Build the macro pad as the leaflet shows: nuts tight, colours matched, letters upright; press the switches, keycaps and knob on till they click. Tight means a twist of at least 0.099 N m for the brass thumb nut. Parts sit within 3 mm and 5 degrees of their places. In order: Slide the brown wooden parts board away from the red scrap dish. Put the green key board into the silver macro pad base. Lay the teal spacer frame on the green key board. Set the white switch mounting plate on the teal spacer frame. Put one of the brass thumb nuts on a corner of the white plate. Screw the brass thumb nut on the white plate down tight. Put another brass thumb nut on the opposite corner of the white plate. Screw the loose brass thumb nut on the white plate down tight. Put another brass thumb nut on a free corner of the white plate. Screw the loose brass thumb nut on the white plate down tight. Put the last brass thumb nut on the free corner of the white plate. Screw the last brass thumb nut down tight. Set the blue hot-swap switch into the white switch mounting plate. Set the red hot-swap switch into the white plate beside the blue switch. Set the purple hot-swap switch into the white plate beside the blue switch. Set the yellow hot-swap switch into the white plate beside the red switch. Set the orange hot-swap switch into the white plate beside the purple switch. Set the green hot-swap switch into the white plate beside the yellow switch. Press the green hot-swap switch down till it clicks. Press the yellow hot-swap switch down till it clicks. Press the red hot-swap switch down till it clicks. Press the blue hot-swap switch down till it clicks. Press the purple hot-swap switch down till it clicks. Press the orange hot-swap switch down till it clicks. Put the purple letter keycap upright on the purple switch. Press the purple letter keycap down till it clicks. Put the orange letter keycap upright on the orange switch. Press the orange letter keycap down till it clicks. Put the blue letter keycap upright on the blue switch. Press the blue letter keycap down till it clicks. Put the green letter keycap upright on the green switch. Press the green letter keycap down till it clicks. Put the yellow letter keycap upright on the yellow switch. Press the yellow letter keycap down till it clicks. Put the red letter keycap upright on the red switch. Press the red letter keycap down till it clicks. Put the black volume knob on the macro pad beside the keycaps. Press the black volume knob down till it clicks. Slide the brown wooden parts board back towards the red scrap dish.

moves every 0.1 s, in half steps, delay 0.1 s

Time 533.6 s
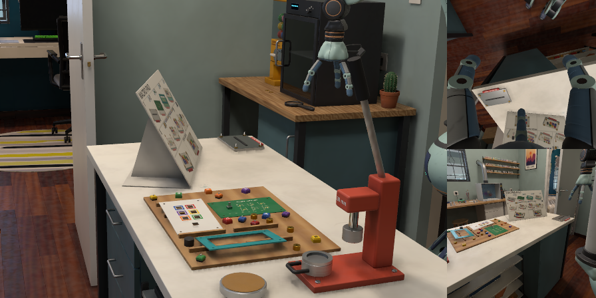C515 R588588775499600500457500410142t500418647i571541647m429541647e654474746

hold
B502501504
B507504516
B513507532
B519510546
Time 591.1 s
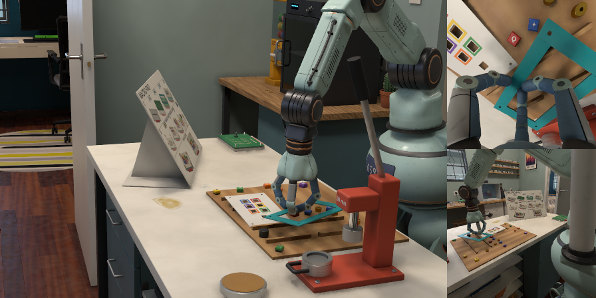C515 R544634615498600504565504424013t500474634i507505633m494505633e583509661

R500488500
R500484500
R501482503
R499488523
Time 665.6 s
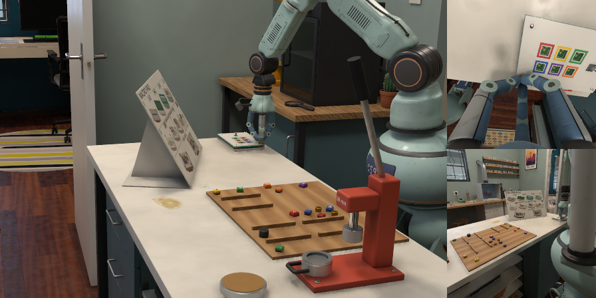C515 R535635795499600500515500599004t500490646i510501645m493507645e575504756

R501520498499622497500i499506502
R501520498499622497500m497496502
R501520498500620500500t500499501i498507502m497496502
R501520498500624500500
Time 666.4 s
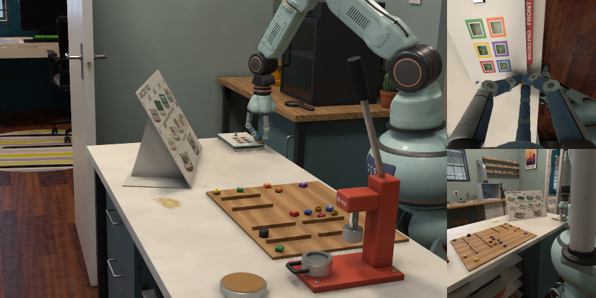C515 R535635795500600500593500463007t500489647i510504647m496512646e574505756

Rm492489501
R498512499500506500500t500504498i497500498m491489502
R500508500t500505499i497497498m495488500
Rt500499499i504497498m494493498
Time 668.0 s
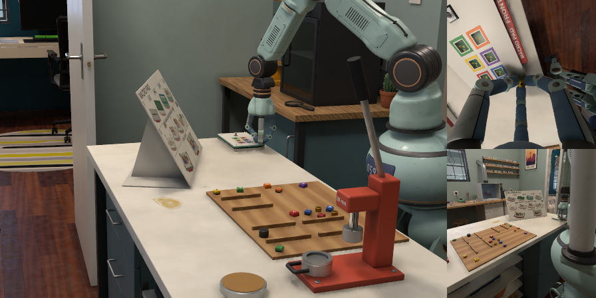C515 R535637795500600500583500444010t500487644i512507644m489505644e574506757

R500470500t500512493i483490489m516492490
R500484500t500516491i480488486m521488485
Rt500514492i482490487
R500500500500492500500t500495505i505504506m495504506
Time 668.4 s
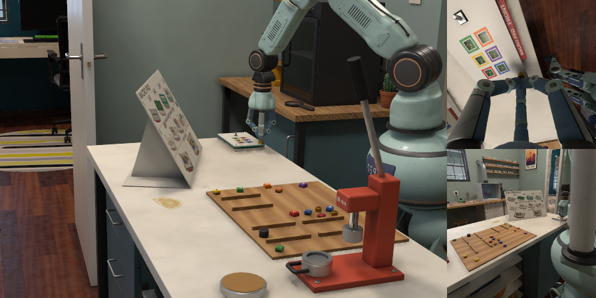C515 R535632795500600500583500444000t500492641i506502640m495502641e576503755

R501502498500450500500m496503506
R500502500499406502500t500497504i503503505m497503504
R500502500499386502500t500499501i501501501m501500500
R500500500500382500500t500512494i485492491m515492490
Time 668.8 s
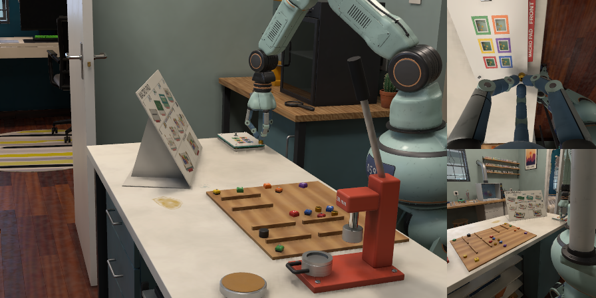C515 R535632795500600500599500488006t500488646i510505646m491505646e576503755

R500500500500420500500t500501500i499500500m501500500
R500500500500470500500t500506497i491495495m508496495
Rt500499500i499500500m501500500
Rt500498502i502501502m498502502
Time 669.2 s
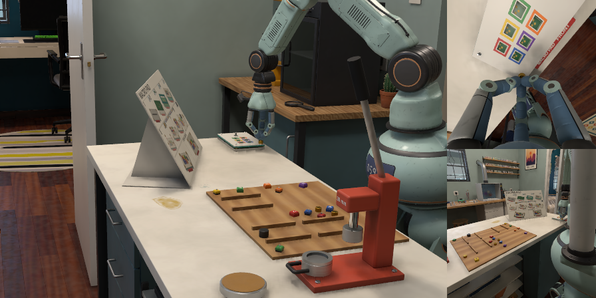C515 R535632795500600500594500534000t500491645i507503645m494503645e576503755

R500500500500502500500t500499500i499500500m500500501
R500500500500506500500t500504498i494497497m505497497
R500500500500476500500t500501500i501501500m499501500
R502502501500424500500
R500502500498390499500m498502501
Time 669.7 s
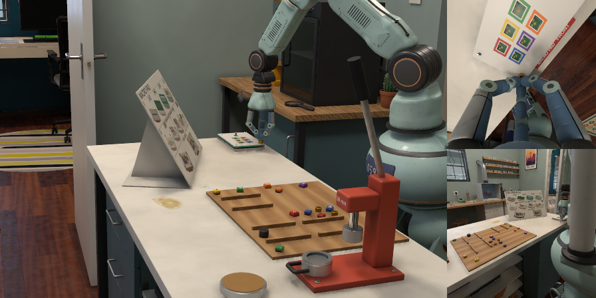C515 R535632795500600500592500539000t500491645i507503645m493503645e576503755

R500502500498380499500
R500500500499382502500
R500500500499380502500
R500500500500380500500
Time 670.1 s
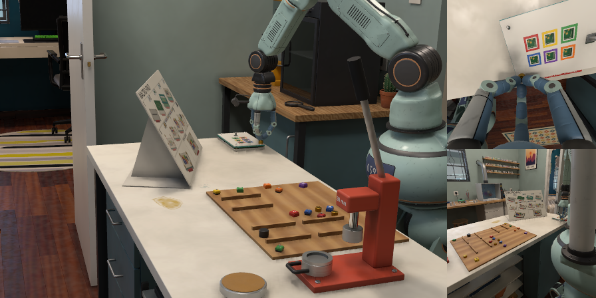C515 R536633795500600500532500595004t500490646i509505646m492505646e575503756

R500502500500380500500
R500508500500410500500
R500518500498458499500
R500522500500522500500
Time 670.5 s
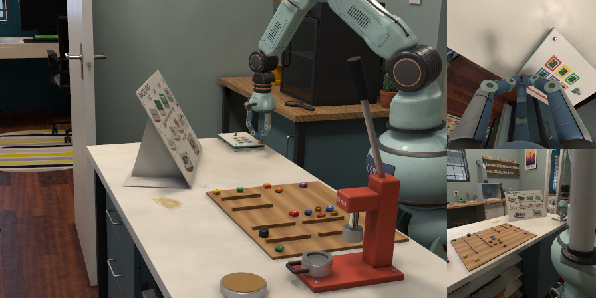C515 R536633795500600500453500588004t500490646i509505646m492505646e575503756

R500524500500578500500
R501526498500612500500
R501526498498620499500t500500501i499504502
R501526498498622499500m498498502
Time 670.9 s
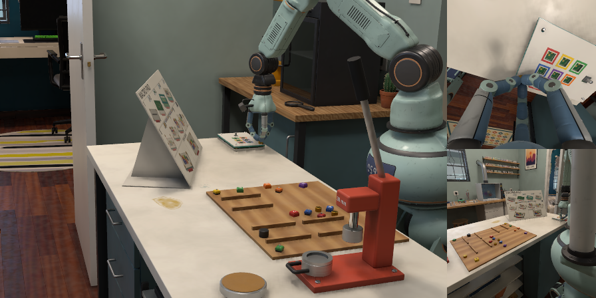C515 R536635795499600501495499600004t500491646i510501645m493507645e575504756

R500526500498626499500t500498502i498505502m497497503
R500526500501624498500i497505502
R499526502501624498500t500495503
R499526502499624497500m496495502
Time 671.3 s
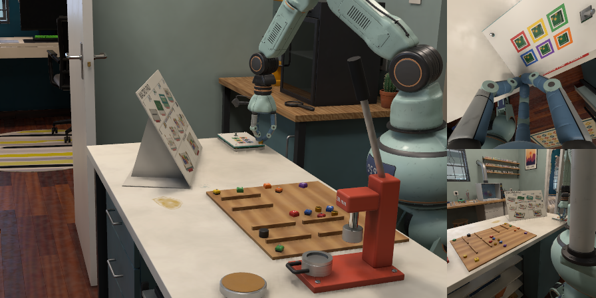C515 R536635795499600500574500567004t500493645i512500646m495510646e575504756

R502526501498626499500t500494504m493492502
R503526499500624500500t500493504i496508501m492490502
R500526500499622497500t500492504i495508500m490489502
R502526501499592497500t500492505i494509500m491490502
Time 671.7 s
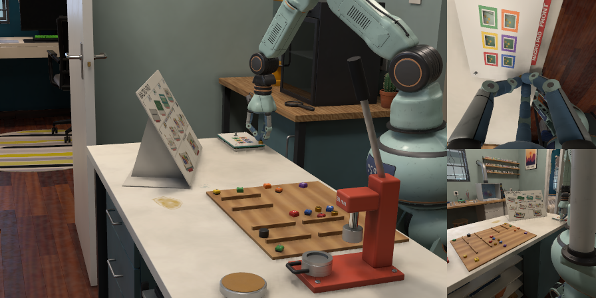C515 R535635795499600500598501482004t500493645i512501648m496510646e575504756

R502526501499544497500t500491505m492492502
Ri493508499m491491501
R502528501t500490505m494494500
Rt500488505i492506498m497496499
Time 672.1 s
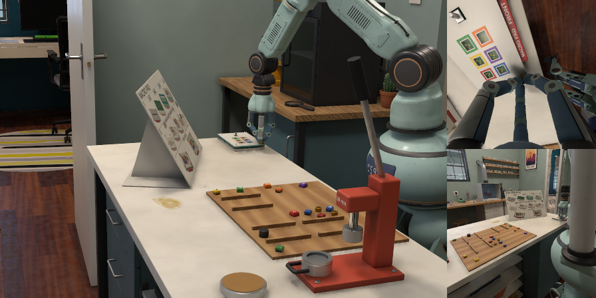C515 R535635795499600501584501445005t500494645i511506648m487502648e575504756

R506512499t500481506i497508499m499505499
R506492499i495507499m504507499
R502484501500472500500t500486505i496501499m506505499
R499490502500422500500t500500501i501494500
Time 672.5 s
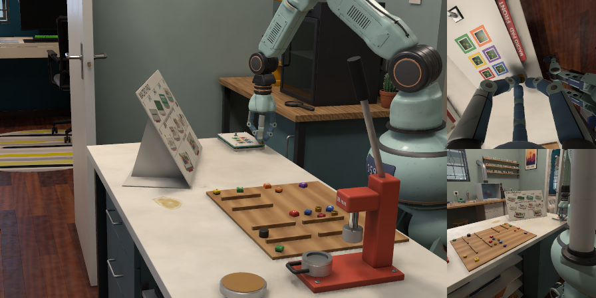C515 R536634795500600500583500445015t500483649i507513646m486504647e575504756

R500498500498392499500t500510497i502492500
R500500500498384499500t500511496
R500500500499380502500i501497500
R500500500499378502500
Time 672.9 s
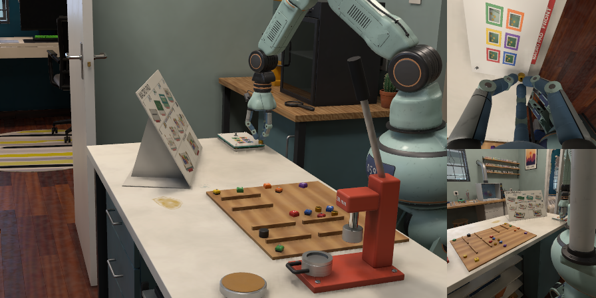C515 R536632795500600500599500512007t500486648i508506646m491505646e575503755

R500502500500380500500
R500502500500382500500t500501500
R500502500498380499500
R500500500498378499500
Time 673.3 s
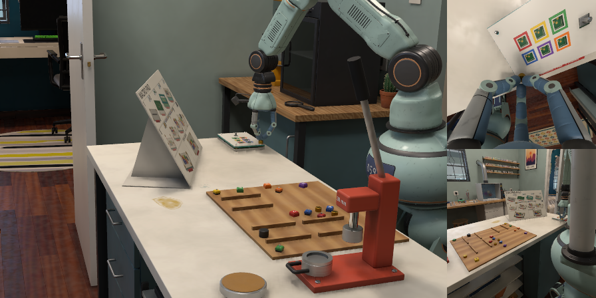C515 R536633795500600500552500585004t500490646i509505646m491505646e575503755

R500502500499380502500
R500502500499384502500
R502508501500410500500
R500516500500460500500
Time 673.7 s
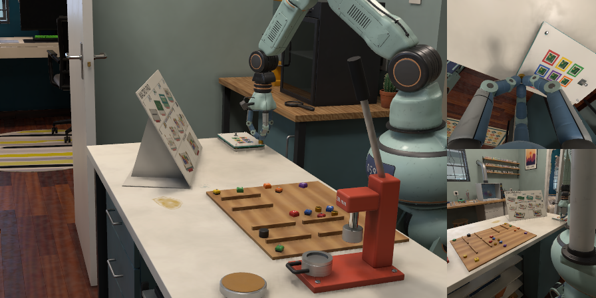C515 R536633795500600500465500594004t500490647i509505646m491505646e575503756

R500524500500520500500
R500528500500578500500
R501530498498612499500
R501530498498622499500t500501500
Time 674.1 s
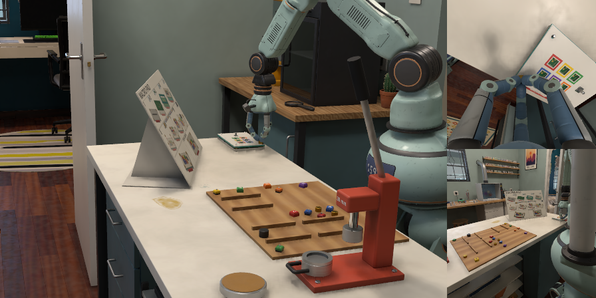C515 R535635795499600501473499596003t500490646i509503645m491505645e575504756

R501530498499622497500t500504498i494501498m504496498
R501530498499620497500t500507497i489499495m508492495
R500530500498622499500t500510495i483497492m511487492
R500528500500624500500t500511495i480496490m513484490
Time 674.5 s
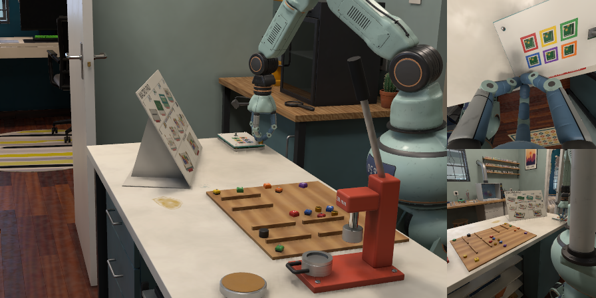C515 R536635795500600500558500582004t500493644i511499645m495511645e574505756

R501528503501624498500t500511494i478496488m513482489
R501528503499622497500i477496488
R502528504499626497500
R504526505499624497500t500509496i478498489m507480491
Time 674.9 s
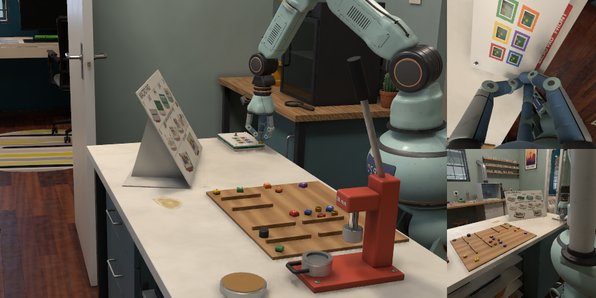C515 R535635794499600500600501505006t500495643i512496644m502515643e574505756

R507524504499590497500
R509524504499542497500i480500491m502480493
R511524502498514496500
Rt500507498i482501493m500481495
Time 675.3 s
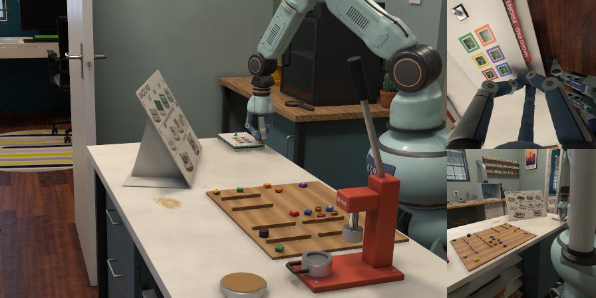C515 R534636795499600501584502446005t500496642i511495643m507515641e574505756

Rt500506498i484499493m500483495
Rt500504499i486501494m499485496
Rt500495502i495505499m490489501
Rt500486504i504511502m481495504
Rt500484505i508513504m477497506
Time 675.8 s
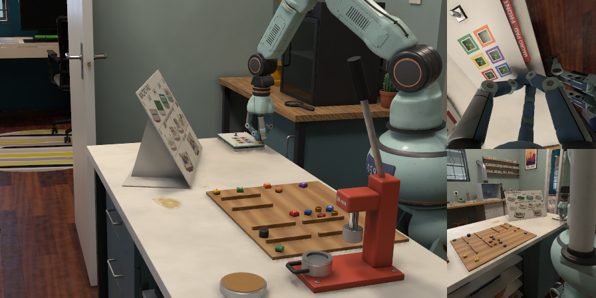C515 R534636795499600501584501445006t500495641i511494642m506515641e574505756

Rt500482507i509516505m475498507
Rt500482508m475498507
Rt500480508i501508501m487498502
Rt500487505i499502500m498498500
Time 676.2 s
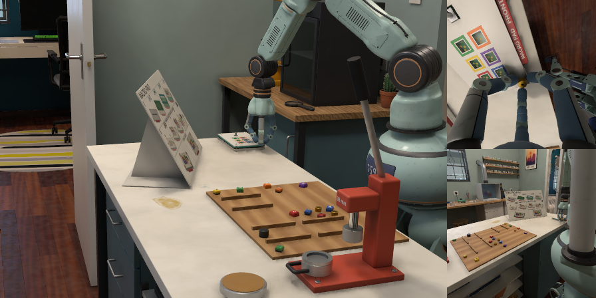C515 R535637795500600500583500445024t500484644i519509647m480511647e574506757

R502498501t500487505m503499499
R502476501t500485506i501500500m503501500
R502462494500498500500t500488504i501500500m501501500
R504458479500490500500t500502499
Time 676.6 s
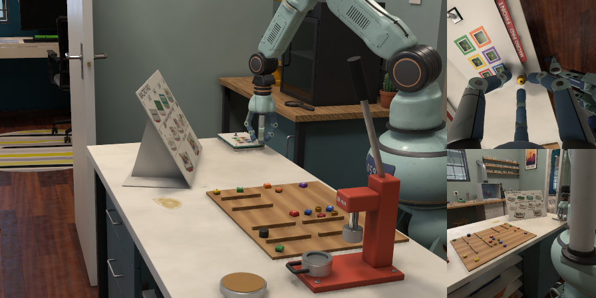C515 R536634795500600500583500445033t500470649i518511647m481511647e575504756

R508466450500480500500t500508497
R513480420500470500500t500509497
R518492395498460499500
R521496383498452499500
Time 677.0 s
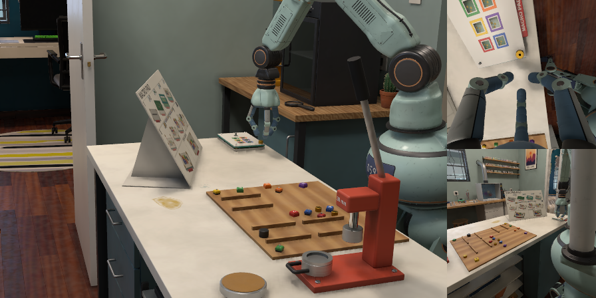C515 R538628782499600500592501460029t500477647i519511647m481511647e578496748

R522498376500444500500
R522498376500438500500
R521498378498434499500
R522500376498430499500
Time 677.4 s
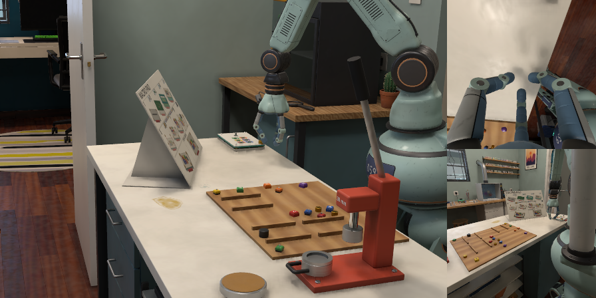C515 R542627755499600501600501503028t500478647i519511647m481511647e580489734

R522500376498426499500
R521498378498426499500
R521498378498424499500
R522498376497422498500
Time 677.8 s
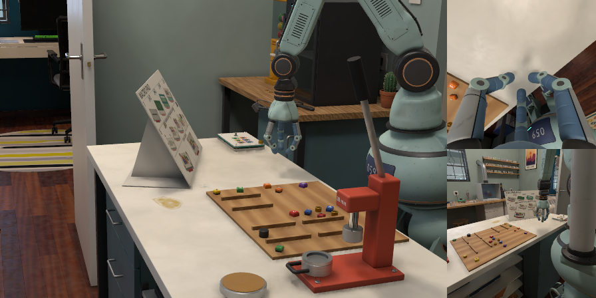C515 R547627728500600501583500555028t500478647i519511647m481511647e583485720

R520500377497422498500
R519500374497422501500
R521498375497424501500
R521498378498426499500
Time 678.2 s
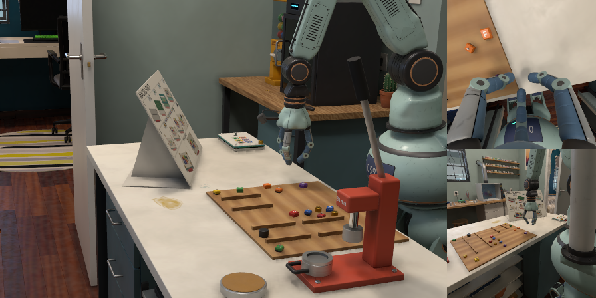C515 R552626701499600501539499592028t500478647i519511647m481511647e586484707

R521498375498428499500
R520500373498430499500
R519500374497436498500
R519500374497440498500
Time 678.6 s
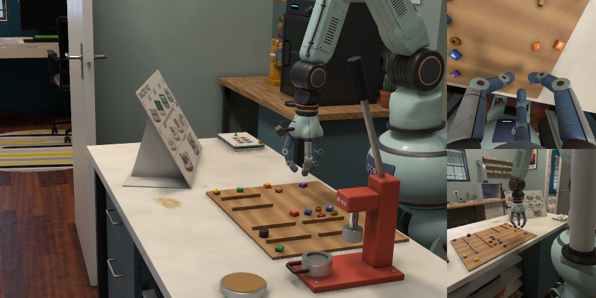C515 R557626674499600501486499599028t500478647i519511647m481511647e589484694

R518500383498448499500
R518502390498456499500
R515510407498466499500
R509524430498474499500
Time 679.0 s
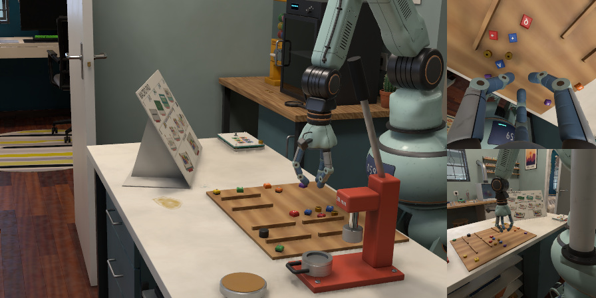C515 R561626650500600501452499588028t500478647i519511647m481511647e591487682

R505532456498482499500
R503532481497490501500
R502522494497496501500
hold
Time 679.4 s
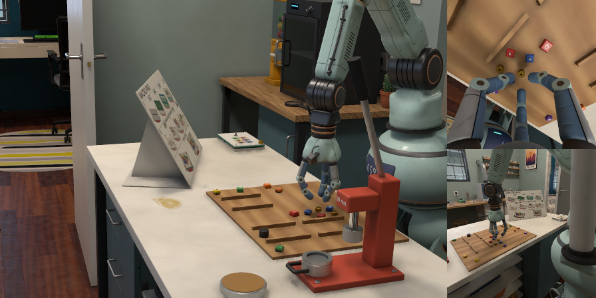C515 R562632642500600500442500581028t500478647i519511647m481511647e589493674

R500502500
hold
hold
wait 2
R498512499
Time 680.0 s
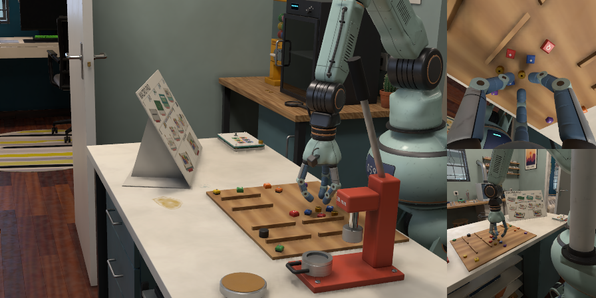C515 R562633642500600500442500581028t500478647i519511647m481511647e589494674

R497524498
R498526499
R500520500
R499516502
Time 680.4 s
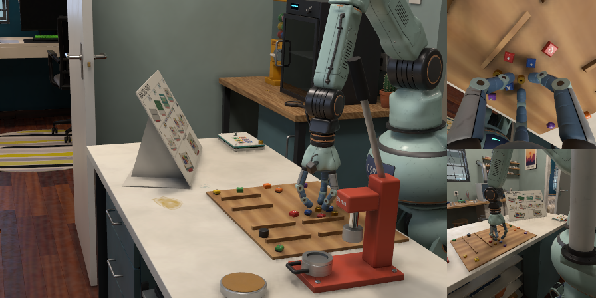C515 R562637641500600500442500581028t500478647i519511647m481511647e587496672

R499510502
R500504500
hold
hold
Rt500505500i496497500m505497500
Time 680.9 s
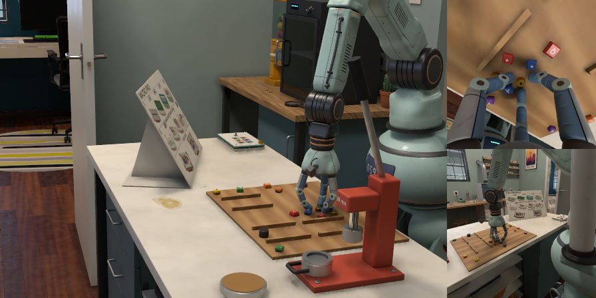C515 R562639641500600500442500581028t500478647i519511647m481511647e586498671

hold
Rt500505500i495497500m505497500
Rt500505500i495498500m506497500
Rt500505500i495498500m505497500
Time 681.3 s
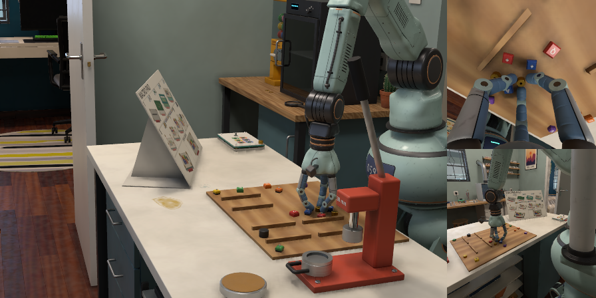C515 R562639641500600500442500581018t500483647i515508647m485508647e586498671

Rt500505500i495497500m506497500
Rt500501500i495497500m501499499
Rt500504498i496497498m506497497
Rt500507496i492495494m510494494
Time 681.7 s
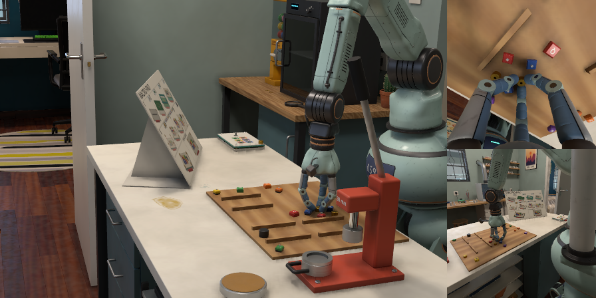C515 R562639641500600500442500581012t500485648i512507648m488507648e586498671

hold
hold
Ri493496496m508495495
hold
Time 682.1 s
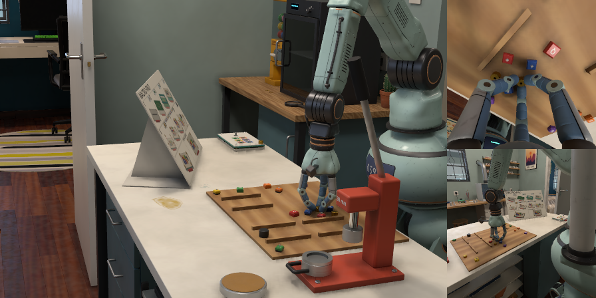C515 R562639641500600500442500581011t500486647i511507646m489507647e586498671

hold
R500494500
R500486500
R498470503500498500500
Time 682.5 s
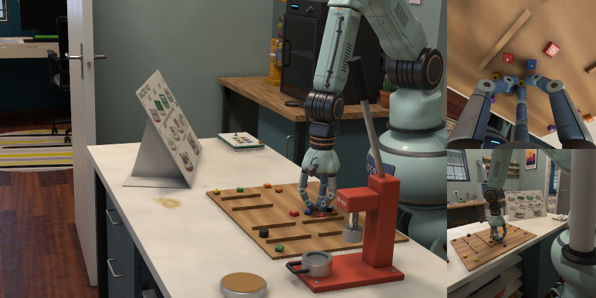C515 R562638641500600500442500581011t500486647i511507646m489507647e586498671

R495454511500494500500
R487452542500484500500
R477460576501474498500
R467478600501466498500
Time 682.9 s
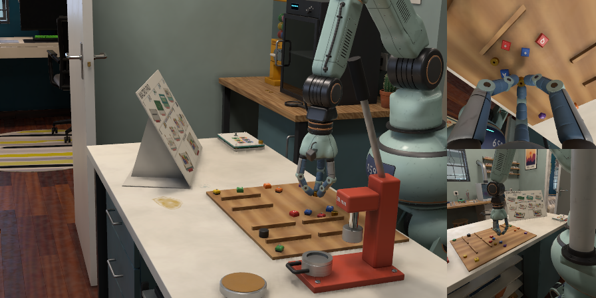C515 R560629648500600500435500576011t500486647i511507646m489507647e589491677

R463492612500458500500t500508496i492495496m509493495
R464498615500452500500t500509496i491494496
R463498617501448498500i490493495m511492494
R462500618503444499500
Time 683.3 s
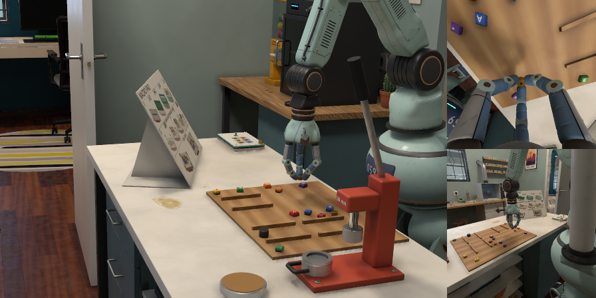C515 R552627672500600499414501551010t500486647i511507646m489506647e587487690

R462500618502440501500t500510495
R462498618500436500500
R462498618500434500500
R460500617502432501500
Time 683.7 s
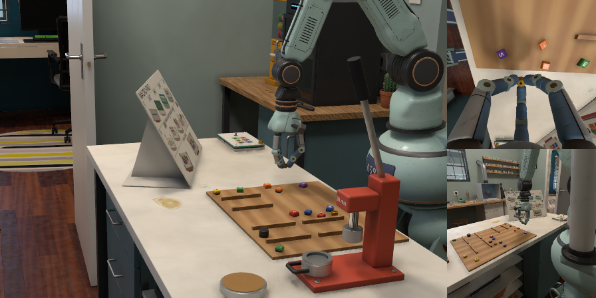C515 R544627697501600499400501508010t500486647i511506647m489506647e583486703

R459500619502430501500
R460500617502430501500
R462500618502430501500
R461498620502428501500
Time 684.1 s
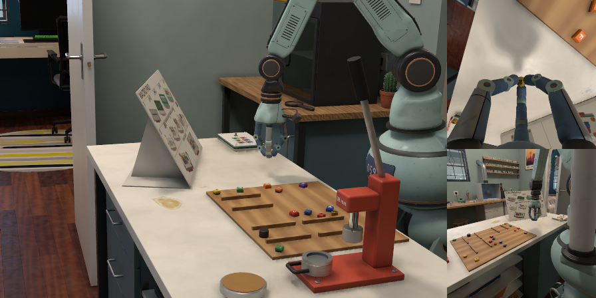C515 R535627723500600499410500457010t500486647i511506647m489506647e579488715

R460500617502428501500
R459500619502428501500
R459500619503428499500
R459500619503430499500
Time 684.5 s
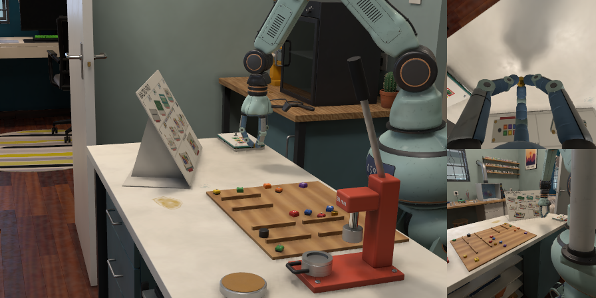C515 R527626749500600499443499418010t500486647i511506647m489506647e575492728

R459500619502432501500
R461500620502432501500
R461498620502436501500
R461498620500438500500
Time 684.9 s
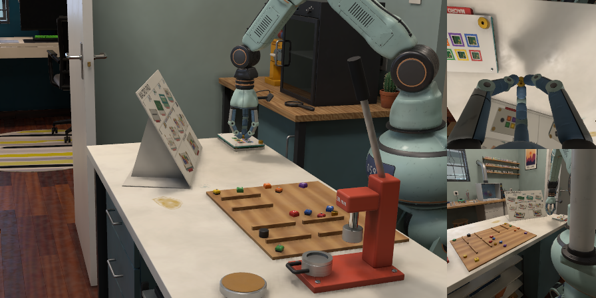C515 R519626775500600500491500400010t500486647i511507647m489506647e571500741

R460500617500442500500
R460500617502446501500i491492494m510492494
R460500617502450501500
R464500608501458503500
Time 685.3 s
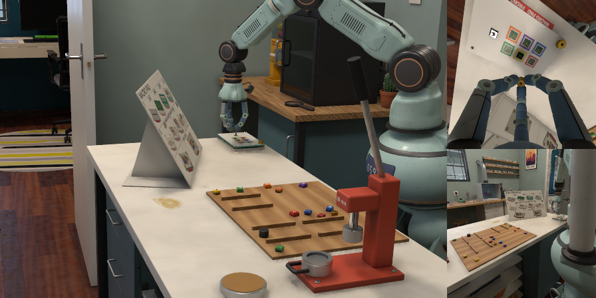C515 R510626801501600500533499405010t500486647i511506646m489506647e568512755

R469502596501466503500
R473508578502474501500
R480518561502480501500
R486524536502488501500
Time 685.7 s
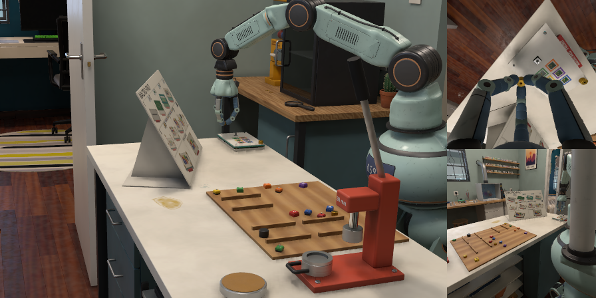C515 R504627820501600499554499416010t500486647i511506646m489506647e565529767

R494526517502494501500
R498516506t500508496i493494495m508493495
R500506500i494495496m507494496
hold
